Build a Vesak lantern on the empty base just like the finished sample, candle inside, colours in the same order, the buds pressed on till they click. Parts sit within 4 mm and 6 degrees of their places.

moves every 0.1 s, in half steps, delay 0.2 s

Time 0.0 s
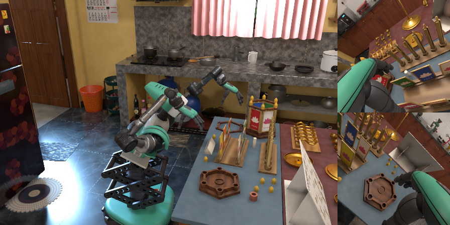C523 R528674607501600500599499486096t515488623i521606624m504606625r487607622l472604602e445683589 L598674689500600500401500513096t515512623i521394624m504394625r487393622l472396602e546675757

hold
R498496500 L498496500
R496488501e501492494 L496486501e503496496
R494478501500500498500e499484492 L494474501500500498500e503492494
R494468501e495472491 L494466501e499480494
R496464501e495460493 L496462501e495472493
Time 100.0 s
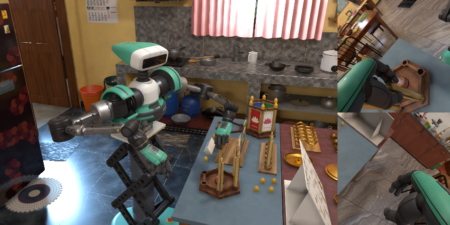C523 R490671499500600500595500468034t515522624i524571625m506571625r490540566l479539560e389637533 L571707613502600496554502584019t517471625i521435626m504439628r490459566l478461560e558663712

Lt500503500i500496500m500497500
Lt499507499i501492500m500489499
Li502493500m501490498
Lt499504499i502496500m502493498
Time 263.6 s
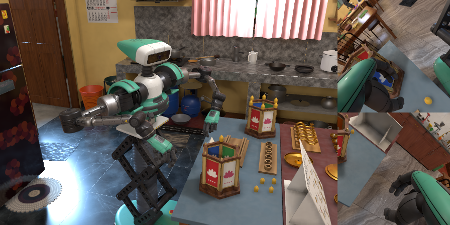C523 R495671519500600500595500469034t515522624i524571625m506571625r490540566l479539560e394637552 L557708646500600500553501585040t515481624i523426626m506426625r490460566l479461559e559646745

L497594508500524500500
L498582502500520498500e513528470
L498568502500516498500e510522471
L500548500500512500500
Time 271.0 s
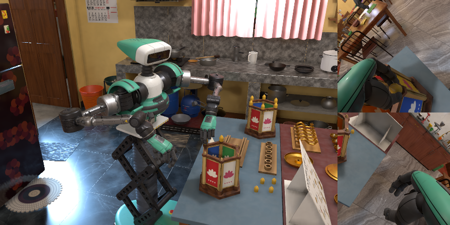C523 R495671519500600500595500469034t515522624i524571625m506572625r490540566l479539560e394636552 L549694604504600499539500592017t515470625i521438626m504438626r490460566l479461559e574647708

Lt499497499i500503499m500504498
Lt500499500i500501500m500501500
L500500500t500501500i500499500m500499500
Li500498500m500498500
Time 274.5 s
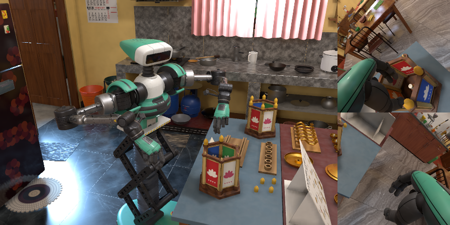C523 R477671516500600500590500456034t515522624i524571625m506572625r490540566l479539560e382637563 L565678603505600499538500592040t515480624i523426626m506426626r490460566l479461559e582640708

B507503425
B506503426
B506503431
B506503439
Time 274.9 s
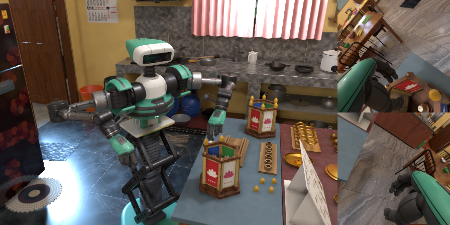C523 R450671517500600500578500437034t515522624i524571625m506571625r490540566l479539560e367637584 L554678583504600498557500582040t515480624i523426626m506426626r490460566l479461559e593640681

B505502449
L502500500500498500500 B503502462
B502501477
L500498502
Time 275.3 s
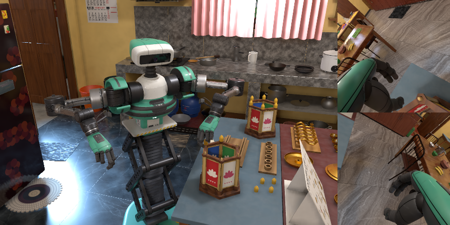C523 R431671520500600500567500426034t515522624i524571625m506571625r490540566l479539560e359637599 L544678570504600497569499573040t515480624i523426626m506426626r490460566l479461559e598640661

hold
hold
L518502503500496500500
L538506504500494500500
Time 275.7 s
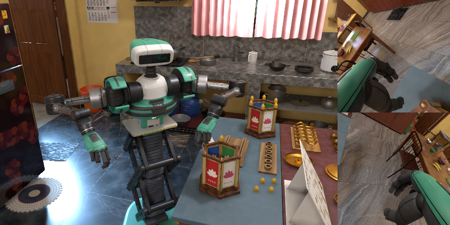C523 R429671521500600500566500425034t515522624i524571625m506571625r490540566l479539560e358637601 L543678569504600497570499572040t515480624i523426626m506426626r490460566l479461559e598640659

L560508505500490502500
L574510505502486502500
L588512505502484502500
L598514507500482500500
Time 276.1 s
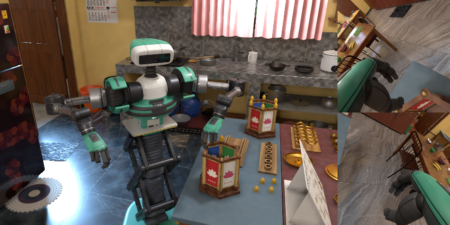C523 R429671521500600500566500425034t515522624i524571625m506571625r490540566l479539560e358637601 L554680570503600498564500577040t515480624i523426626m506426626r490460566l479461559e599640666

L604516507500482500500
L606514508502482502500
L606516508502480502500
L608518508502480500500e501494522
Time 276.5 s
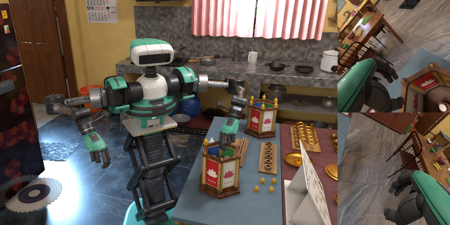C523 R429671521500600500566500425034t515522624i524571625m506571625r490540566l479539560e358637601 L575683572502600499554500584040t515480624i523426626m506426626r490460566l479461559e599641674

L604524507502482500500
L600532507500482500500
L592550506500484500500
L584564506502484500500
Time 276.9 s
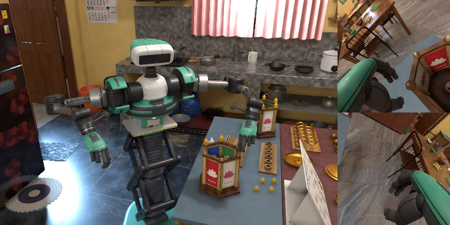C523 R429671521500600500566500425034t515522624i524571625m506571625r490540566l479539560e358637601 L598688575501600500541500591040t515480624i523426626m506426626r490460566l479461559e599641678

L566580504502488500500
L550592503500490500500
L532600503
L518604503498496498500e497526481
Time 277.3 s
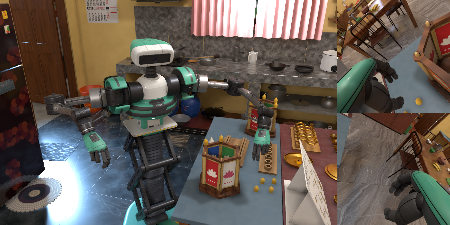C523 R429671521500600500566500425034t515522624i524571625m506571625r490540566l479539560e358637601 L612705576500600501533499594040t515481624i523426626m506426626r490460566l479461559e599645676

L506602501
L502596500
L498586500500500500500
L498570500
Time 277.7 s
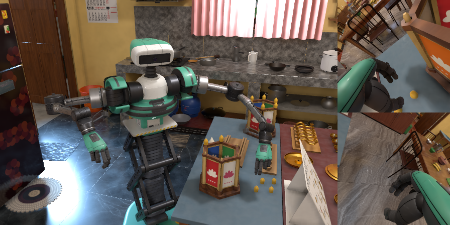C523 R429671521500600500566500425034t515522624i524571625m506571625r490540566l479539560e358637601 L615726576500600501531499595040t515481624i523426626m506426626r490460566l479461559e598652672

L498550500
L500534500
L500516500
L500504500
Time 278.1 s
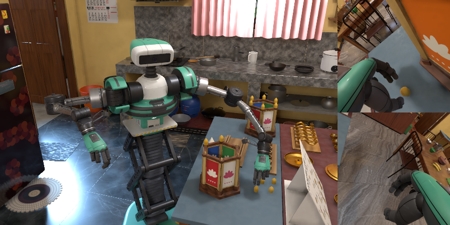C523 R429671521500600500566500425034t515522624i524571625m506571625r490540566l479539560e358637601 L615738576500600501531499595040t515481624i523426626m506426626r490460566l479461559e596657669

hold
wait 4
L498500498
hold
hold
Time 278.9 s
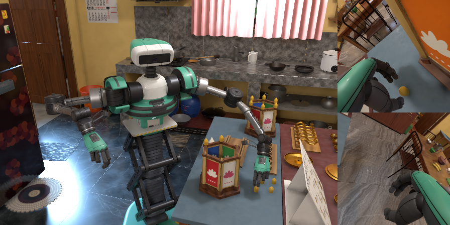C523 R429671521500600500566500425034t515522624i524571625m506571625r490540566l479539560e358637601 L615739576500600501531499595040t515481624i523426626m506426626r490460566l479461559e596658669

hold
L502512500
L502528500498500502500
L502538500
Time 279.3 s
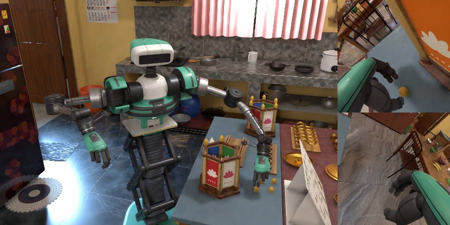C523 R429671521500600500566500425034t515522624i524571625m506571625r490540566l479539560e358637601 L615740576500600501531499595040t515481624i523426626m506426626r490460566l479461559e596658668

L502540500
L500534500
L500524500
L500512500
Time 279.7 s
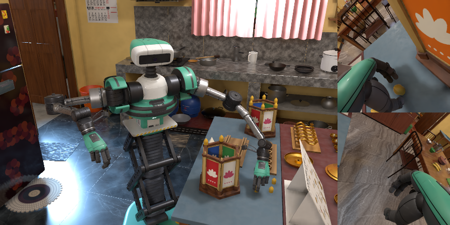C523 R429671521500600500566500425034t515522624i524571625m506571625r490540566l479539560e358637601 L615748576499600500531500595040t515481624i523426626m506426626r490460566l479461559e594663665

hold
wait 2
Lt501490501i498504501m498504501
L500500500
Lt501489500i499504501m498504501
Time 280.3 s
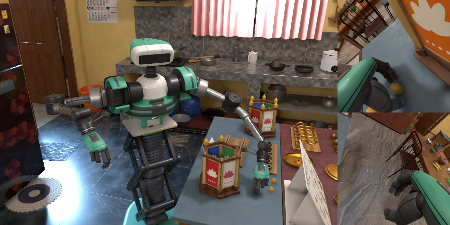C523 R429671521500600500566500425034t515522624i524571625m506572625r490540566l479539560e358637601 L615749576500600500531501595039t515480624i523426626m506426626r490460566l479461559e593664665

Lt501492499i500505500m499506500
Li500506499m500506499
Li499507499m500506499
Li499506499m500506499
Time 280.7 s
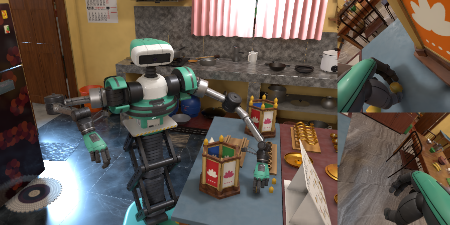C523 R429671521500600500566500425034t515522624i524571625m506571625r490540566l479539560e358637601 L615749576500600500531500595021t516468625i522432627m504432627r490460566l479461559e593664665

Lt500496499i499505499m500506499
Lt500492498i500506499m501506499
Lt500489497i500506499m501506498
Lt500488497m501507498
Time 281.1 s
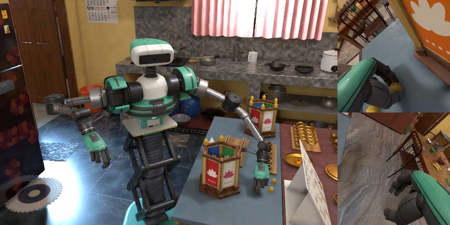C523 R429671521500600500566500425034t515522624i524571625m506571625r490540566l479539560e358637601 L615749576500600500531500595017t516469625i521436626m503437626r490460566l479461559e593664665

Lt500486496m501508497
L500498500t499484496
L500490500500498500500
L500480500e507482505
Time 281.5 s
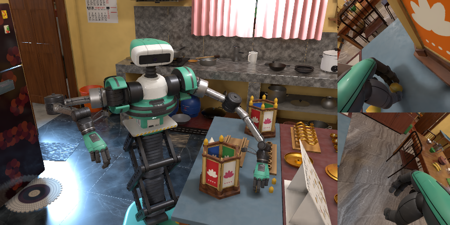C523 R429671521500600500566500425034t515522624i524571625m506571625r490540566l479539560e358637601 L615749576500600500531500595016t516468625i521437626m505437627r490460566l479461559e593664665

L500478500t497497499m499505498
L500480498t497496498m499507497
L500490500502500500500t497494497
Lt499491497
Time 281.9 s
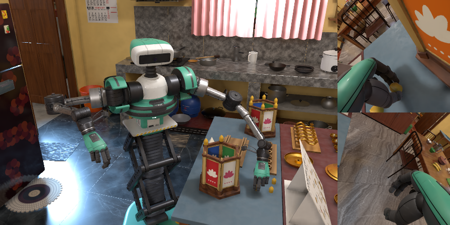C523 R429671521500600500566500425034t515522624i524571625m506571625r490540566l479539560e358636601 L615746576500600500530500595017t515469625i521437626m504437627r490460566l479461559e594661666

Lt500487496i500502499m500505498
Lt501483495
L500496500
L500480500
